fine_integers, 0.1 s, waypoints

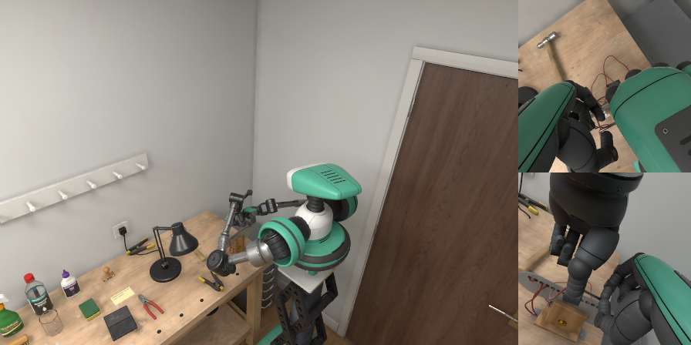R 405 14 244, 17 17 -97, 99 -1 17, 0, tips 18 39 106, 20 51 108, 7 46 63, -10 43 56, -22 42 51. L 400 55 245, -42 -14 -90, -91 0 42, 6, tips 18 -32 106, 18 -63 108, 6 -43 74, -10 -40 66, -21 -39 60. Base. Camera -566 968 1406, 58 -62 -52, -72 -70 3
40452,1429,24368,-22000,-22053,-3825,0,1764,3870,10606,1952,5076,10794,680,4556,6257,-1007,4282,5587,-2198,4179,5063,39977,5521,24455,19577,-18889,-2879,622,1760,-3183,10642,1784,-6272,10778,635,-4337,7388,-1001,-4015,6597,-2144,-3931,5952,0,0,0

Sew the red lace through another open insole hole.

40517,1456,24359,-22041,-21905,-3823,0,1993,5357,9647,2240,3571,9593,683,4429,6343,-1018,4301,5574,-2106,4047,5187,40015,5588,24381,19577,-18888,-2867,8,1760,-3683,10642,1884,-5772,10778,619,-4368,7354,-1004,-4020,6614,-2071,-3936,5904,-16,-45,0
